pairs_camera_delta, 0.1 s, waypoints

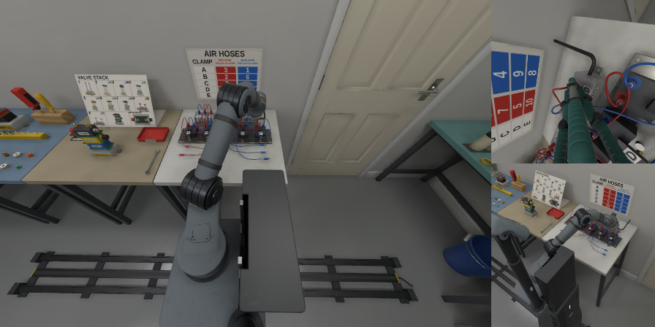R 52 -317 1005, 1 -17 99, 86 50 8, 20. Base. Head -89 52. Camera 1548, 0 -62 -79

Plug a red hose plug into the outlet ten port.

position x=+0 y=+3 z=-10 rotation rx=-0.2 ry=+0.0 rz=+0.0 grip=-1 | base forward=+0 left=+0 turn_left=+0.0 | head pan=+0.1 tilt=+0.0
